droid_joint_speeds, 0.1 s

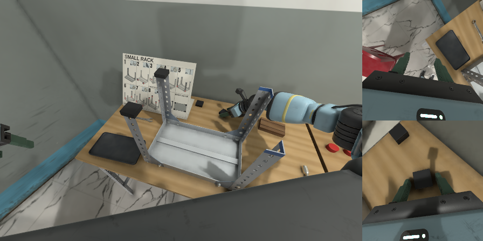R joints 88 50 -99 66 110 -27 149, 641 -365 18, 54 34 -77, 53 -85 0, 63. L joints 104 86 -80 127 78 -84 -124, 405 421 242, 33 8 -94, 26 -97 1, 63. Torso joints 478. Base. Head -10 49. Camera 140 -13 576, 65 -11 -75, -17 -99 0

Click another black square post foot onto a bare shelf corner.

[-0.02, -0.01, 0.02, -0.02, 0.02, -0.01, -0.04, 0.79, 0.00, 0.00, 0.00, 0.00, 0.00, 0.00, 0.00, 0.42, 0.000, 0.000, 0.000, 0.00, 0.00, 0.00]
